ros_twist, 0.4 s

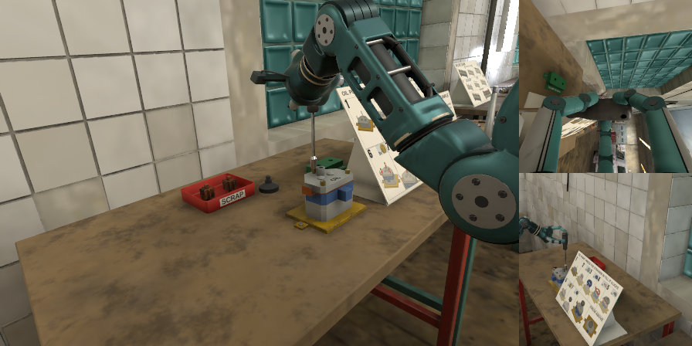R 591 -114 295, 76 -64 -11, -30 -49 82, 31, tips 0 -21 150, 18 11 150, -25 15 150. Base. Camera 83 351 346, 79 -51 -34, -56 -82 -8

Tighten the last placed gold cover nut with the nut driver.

twist: {linear: {x: -0.011, y: 0.003, z: 0.000}, angular: {x: 0.03, y: -0.01, z: 1.55}}
gripper: {position: 0.016}
thumb: {thumb_x: 0.000, thumb_y: 0.000, thumb_z: 0.000}
index: {index_x: 0.002, index_y: 0.000, index_z: 0.000}
middle: {middle_x: 0.000, middle_y: 0.000, middle_z: 0.000}
cmd_vel: {linear: {x: 0.000, y: 0.000}, angular: {z: 0.000}}
